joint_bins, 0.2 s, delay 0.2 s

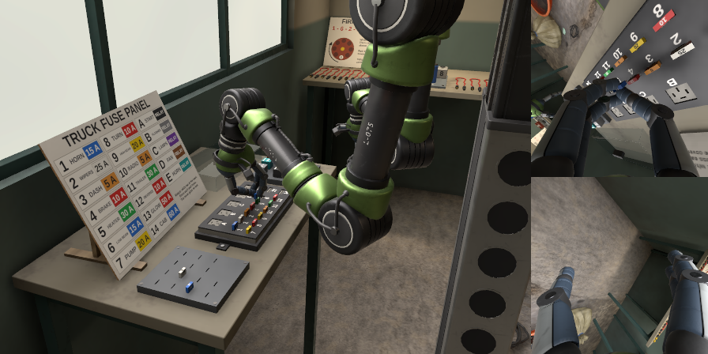R joints 57 -6 114 -6 -109 -9, 299 -581 2, 34 -52 -78, 55 -57 61, 126, tips 0 -75 146, 12 74 147, -12 74 147. L joints -27 3 119 -9 -107 -112, 410 -5 75, -22 -43 -87, 70 55 -45, 0, tips 0 4 143, 12 -8 146, -12 -1 143. Torso joints 608. Base. Camera 12 938 572, 33 -85 -41, -93 -36 0

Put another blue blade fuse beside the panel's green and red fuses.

128 128 128 128 128 128 255 128 128 128 128 128 128 128 128 128 125 129 120 128 134 133 0 128 128 128 128 128 128 128 128 128 128 128 128 128
